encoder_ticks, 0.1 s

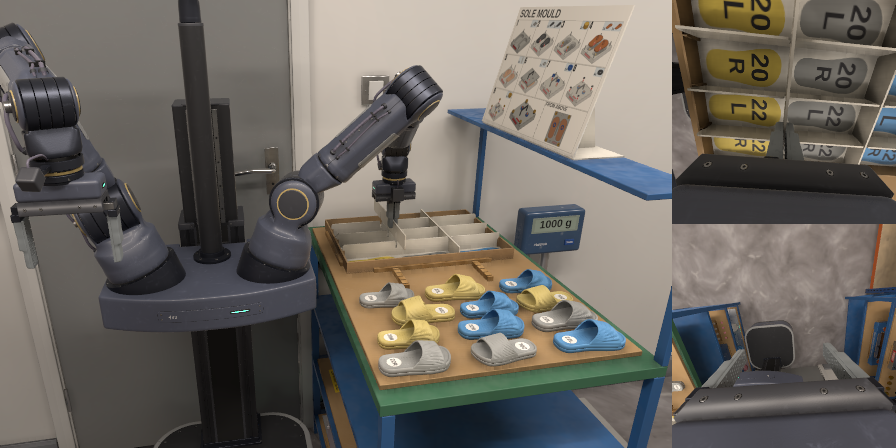R joints -11 12 9 94 -21 82 25, 411 -170 306, 0 0 -100, 0 -100 0, 110. L joints 73 28 -74 112 53 58 10, -155 490 96, 0 0 -100, -1 100 0, 2. Torso joints 527. Base. Camera 1205 80 642, -92 17 -36, 18 98 0
1917,2188,2153,3114,1811,2983,2333,110,2879,2368,1208,3324,2653,2703,2157,2,527,0,0,2048

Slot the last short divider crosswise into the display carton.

1917,2188,2153,3114,1811,2983,2333,110,2901,2384,1232,3321,2669,2704,2147,3,527,0,0,2048
